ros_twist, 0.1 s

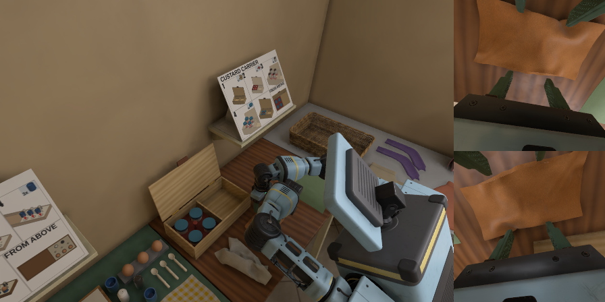R 594 -27 54, -5 0 -100, -5 100 0, 67. L 480 -32 56, 10 0 -100, 5 -100 1, 65. Base. Camera 132 733 1141, 51 -57 -65, -74 -67 0

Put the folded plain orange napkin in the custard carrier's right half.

right_twist: {linear: {x: -0.027, y: 0.001, z: -0.053}, angular: {x: 0.00, y: 0.00, z: 0.08}}
right_gripper: {position: 0.067}
left_twist: {linear: {x: 0.008, y: 0.006, z: -0.063}, angular: {x: 0.01, y: 0.12, z: 0.06}}
left_gripper: {position: 0.065}
cmd_vel: {linear: {x: 0.000, y: 0.000}, angular: {z: 0.00}}
